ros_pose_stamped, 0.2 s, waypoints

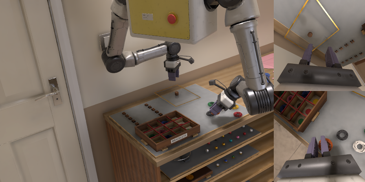R 199 -73 85, -30 60 -74, 91 42 -3, 12. L 330 234 150, 0 0 -100, -98 -21 0, 40. Base. Camera -1022 -697 864, 67 60 -43, 63 -77 -11
right_pose: {position: {x: 0.1994, y: -0.0734, z: 0.0854}, orientation: {x: -0.508, y: -0.781, z: -0.182, w: 0.314}}
right_gripper: {position: 0.0125}
left_pose: {position: {x: 0.3298, y: 0.2340, z: 0.1498}, orientation: {x: 0.779, y: -0.627, z: -0.001, w: 0.001}}
left_gripper: {position: 0.0400}
base: {forward: 0.0000, left: 0.0000, turn_left: 0.000}

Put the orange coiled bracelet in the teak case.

right_pose: {position: {x: 0.1543, y: -0.0502, z: 0.0953}, orientation: {x: -0.516, y: -0.775, z: -0.160, w: 0.329}}
right_gripper: {position: 0.0066}
left_pose: {position: {x: 0.3293, y: 0.2344, z: 0.1498}, orientation: {x: 0.779, y: -0.627, z: -0.001, w: 0.001}}
base: {forward: -0.0001, left: 0.0001, turn_left: 0.000}
